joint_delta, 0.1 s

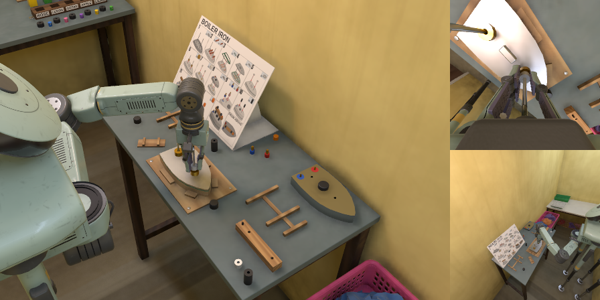R joints -83 102 73 118 72 99 93, 603 153 76, 0 1 -100, 75 -66 0, 18. Torso joints 604. Base. Camera 122 -726 1023, 41 62 -67, 83 -55 0

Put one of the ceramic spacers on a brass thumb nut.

R499498503503504498500498 B500500500
